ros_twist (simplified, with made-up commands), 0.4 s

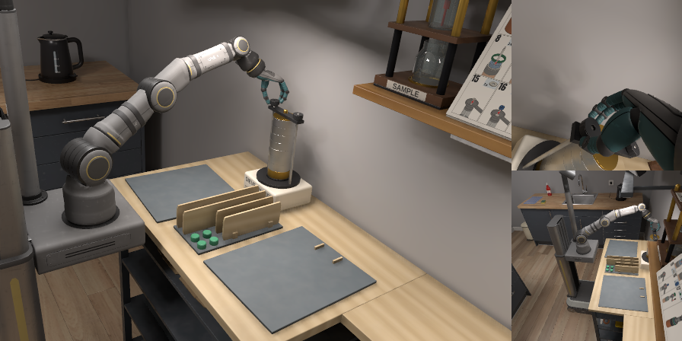R 697 56 1174, 16 -8 -98, 88 -43 18, 28, tips 12 18 104, 21 58 105, 6 59 105. Base. Camera -255 -1155 1663, 54 72 -44, 82 -56 8

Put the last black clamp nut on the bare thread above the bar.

twist: {linear: {x: 0.000, y: 0.000, z: 0.000}, angular: {x: 0.00, y: 0.00, z: 0.00}}
gripper: {position: 0.038}
thumb: {thumb_x: 0.001, thumb_y: -0.013, thumb_z: 0.000}
index: {index_x: -0.002, index_y: 0.017, index_z: 0.000}
middle: {middle_x: 0.000, middle_y: 0.012, middle_z: 0.000}
cmd_vel: {linear: {x: 0.000, y: 0.000}, angular: {z: 0.000}}
